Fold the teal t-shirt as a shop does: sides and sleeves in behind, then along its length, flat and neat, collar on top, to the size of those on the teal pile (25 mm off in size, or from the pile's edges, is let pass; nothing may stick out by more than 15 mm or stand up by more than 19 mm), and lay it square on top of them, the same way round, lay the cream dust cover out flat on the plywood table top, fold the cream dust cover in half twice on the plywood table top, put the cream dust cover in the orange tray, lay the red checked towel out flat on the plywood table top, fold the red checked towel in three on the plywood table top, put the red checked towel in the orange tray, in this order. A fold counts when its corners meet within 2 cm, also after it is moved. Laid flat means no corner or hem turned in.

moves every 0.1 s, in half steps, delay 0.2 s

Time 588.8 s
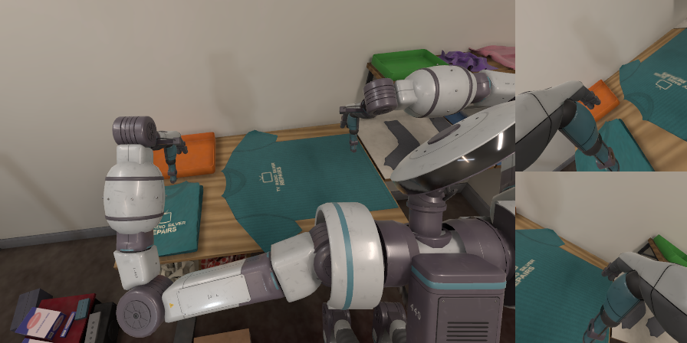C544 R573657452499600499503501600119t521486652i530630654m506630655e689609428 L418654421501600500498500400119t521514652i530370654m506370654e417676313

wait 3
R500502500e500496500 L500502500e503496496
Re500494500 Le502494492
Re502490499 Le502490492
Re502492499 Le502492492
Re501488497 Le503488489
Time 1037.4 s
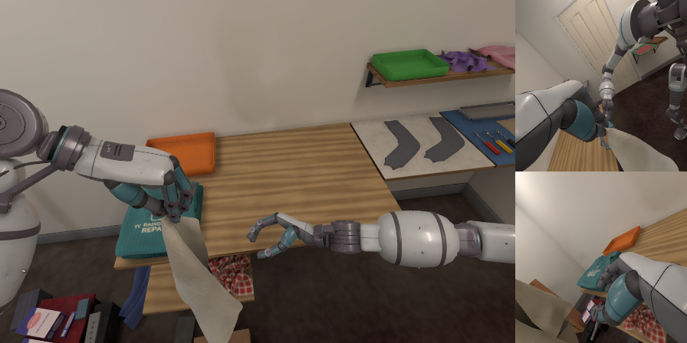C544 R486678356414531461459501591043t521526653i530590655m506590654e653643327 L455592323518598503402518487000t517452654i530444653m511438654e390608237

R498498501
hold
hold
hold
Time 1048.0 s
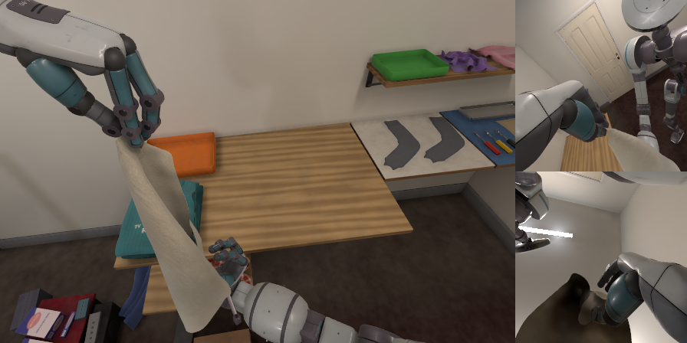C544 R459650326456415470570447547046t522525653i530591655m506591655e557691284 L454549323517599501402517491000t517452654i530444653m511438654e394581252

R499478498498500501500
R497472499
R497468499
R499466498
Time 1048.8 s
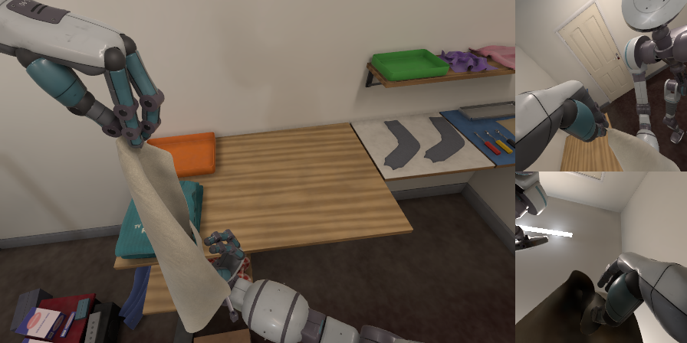C544 R458638326456415470570447548046t522525653i530591655m506591655e558691284 L454549323517599501402517491000t517452654i530444653m511438654e394581252

R499486498
hold
hold
hold
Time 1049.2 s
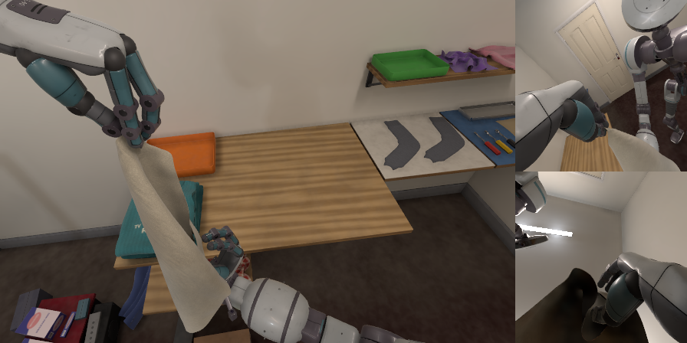C544 R458635326456415471570447548046t522525653i530591655m506591655e558691284 L454549323517599501402517491000t517452654i530444653m511438654e394581252

Rt500503500i500496500m500497500
Rt500506500i500493500m500494500
hold
Rt500505500i500493500m500494500
Rt500504500i500493500m500494500
Rt500504500i500493500m500494500
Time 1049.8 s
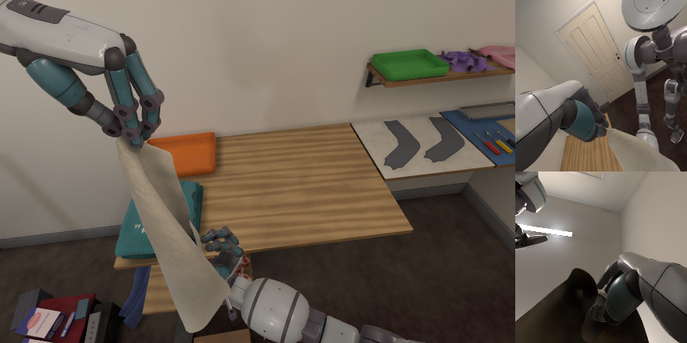C544 R458635326456415471570447548034t522530653i530585655m506586655e558691284 L454549323517599501402517491000t517452654i530444653m511438654e394581252

Rt500504500i500493500m500494500
Rt500504500i500493500m500494500
Rt500505500i500493500m500494500
Rt499505500i500493500m500494500
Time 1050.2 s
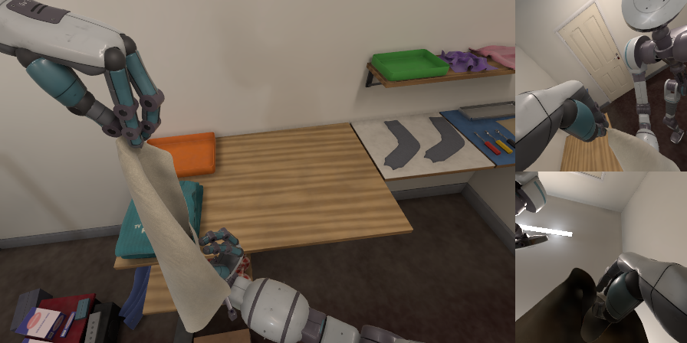C544 R458635326456415471570447548022t522535653i530576655m506578655e558691284 L454549323517599501402517491000t517452654i530444653m511438654e394581252

Rt499505499i500492499m500494499
Rt500505500i500492499m500494499
Rt500505500i500493499m500494500
Rt500504500i500495499m500495500
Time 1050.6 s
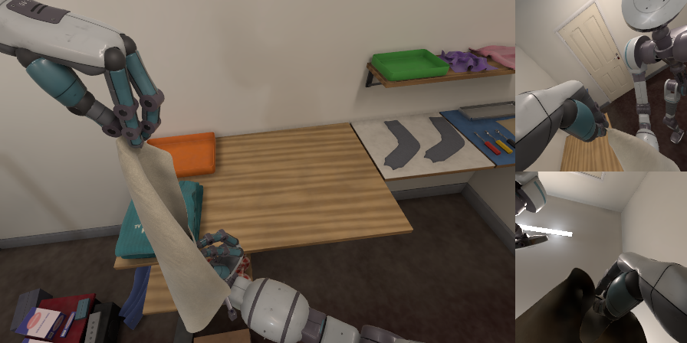C544 R458635326456415471570447548008t521540653i530567655m506571655e558691284 L454549323517599501402517491000t517452654i530444653m511438654e394581252

Rt500505500m500495500
Rt500505500i500498500m500495500
Rt500506500m500495500
Rt500507500
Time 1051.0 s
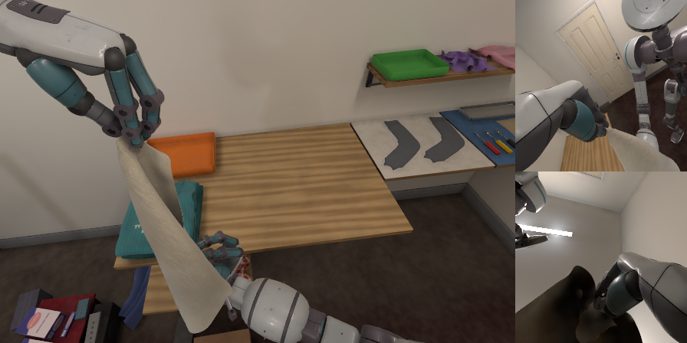C544 R458635326456415471570447548000t521545654i530562654m506564655e558691284 L454549323517599501402517491000t517452654i530444653m511438654e394581252

Rt500508499
Rt500505499i500496499
Rt502518494i499487495m500494497
Rt504532486i498478490m501490494
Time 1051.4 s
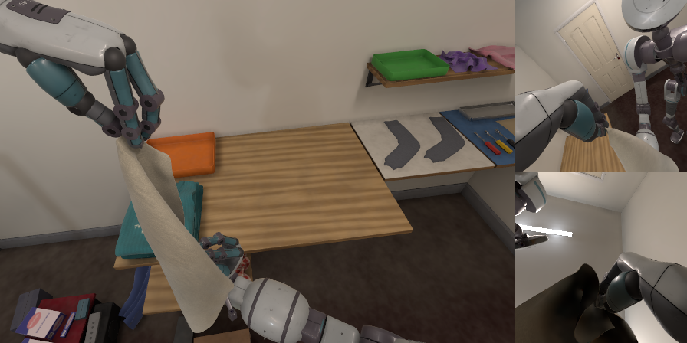C544 R458635326456415471570447548000t521548655i530564655m506561655e558691284 L454549323517599501402517491000t517452654i530444653m511438654e394581252

Rt505542479i497472486m501487492
Rt505541480
hold
hold
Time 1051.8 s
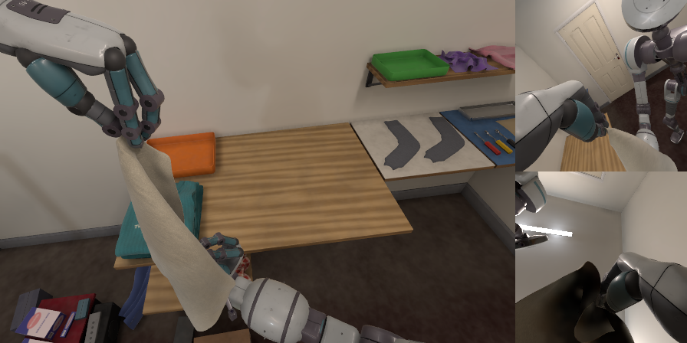C544 R458635326456415471570447548000t522549654i531562655m509561655e558691284 L454549323517599501402517491000t517452654i530444653m511438654e394581252

Ri497473487
hold
hold
hold
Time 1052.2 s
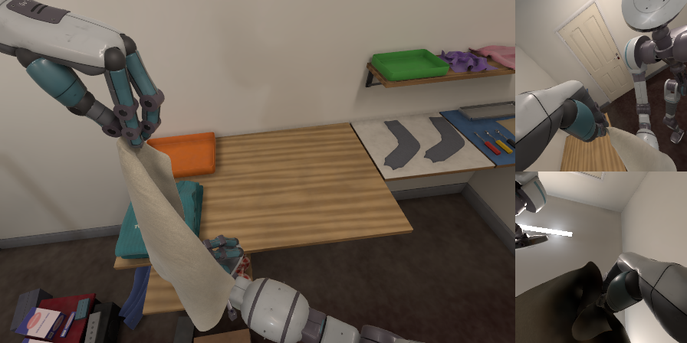C544 R458635326456415471570447548000t522549654i531562655m511561655e558691284 L454549323517599501402517491000t517452654i530444653m511438654e394581252

hold
hold
hold
hold
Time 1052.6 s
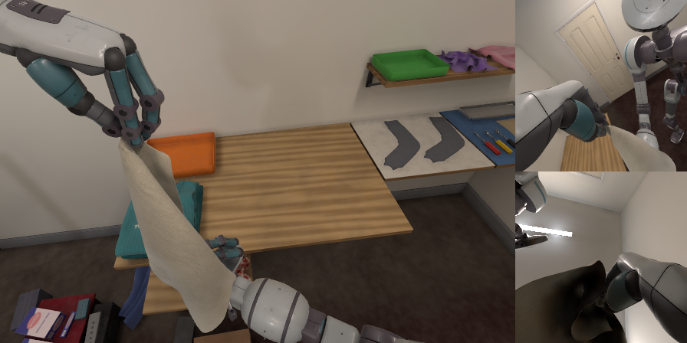C544 R458635326456415471570447548000t522549654i530562655m510561655e558691284 L454549323517599501402517491000t517452654i530444653m511438654e394581252

hold
hold
hold
hold
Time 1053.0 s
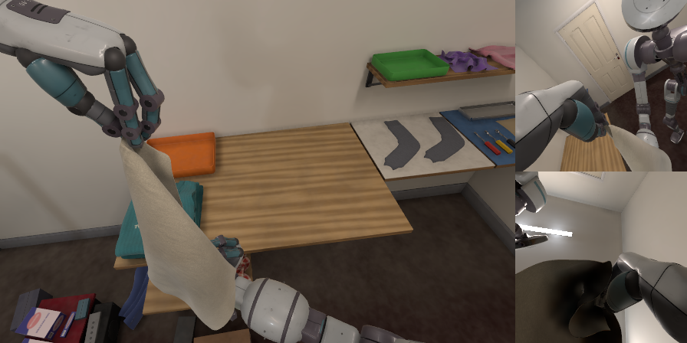C544 R458635326456415471570447548000t522549654i530562655m510561655e558691284 L454549323517599501402517491000t517452654i530444653m511438654e394581252

hold
hold
hold
hold
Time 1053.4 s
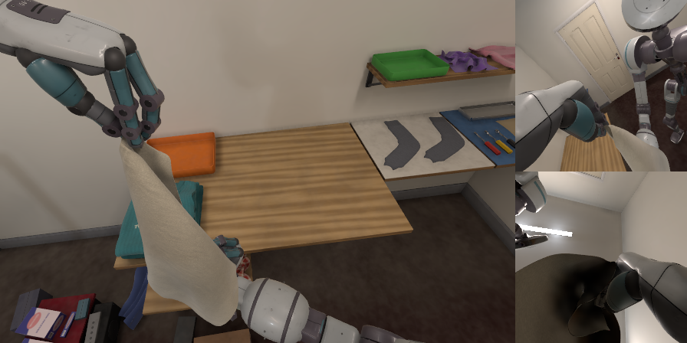C544 R458635326456415471570447548000t522549654i530562655m510561655e558691284 L454549323517599501402517491000t517452654i530444653m511438654e394581252

hold
hold
hold
hold
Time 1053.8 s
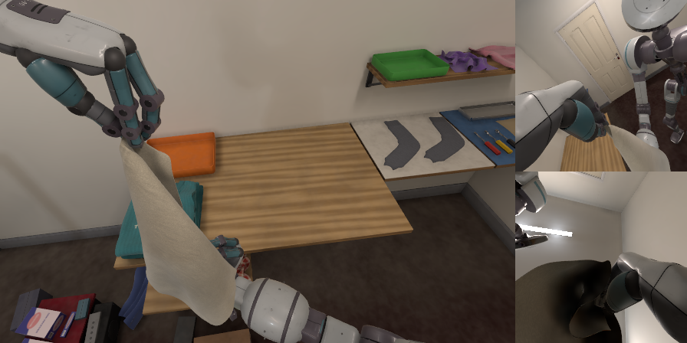C544 R458635326456415471570447548000t522549654i530562655m510561655e558691284 L454549323517599501402517491000t517452654i530444653m511438654e394581252

hold
hold
hold
hold
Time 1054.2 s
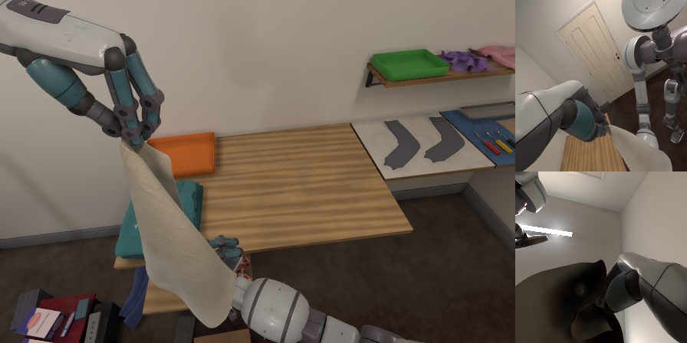C544 R458635326456415471570447548000t522549654i530562655m510561655e558691284 L454549323517599501402517491000t517452654i530444653m511438654e394581252

hold
hold
hold
hold
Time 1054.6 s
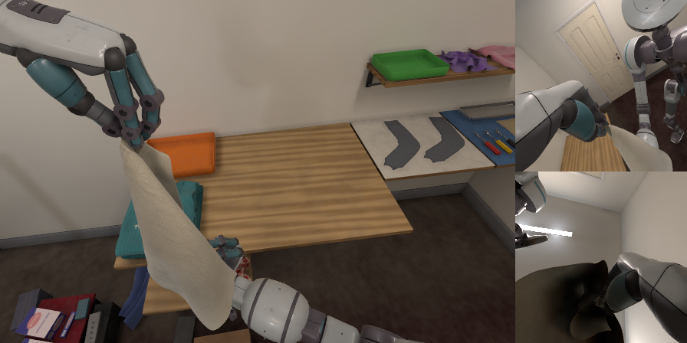C544 R458635326456415471570447548000t522549654i530562655m510561655e558691284 L454549323517599501402517491000t517452654i530444653m511438654e394581252

hold
hold
hold
hold
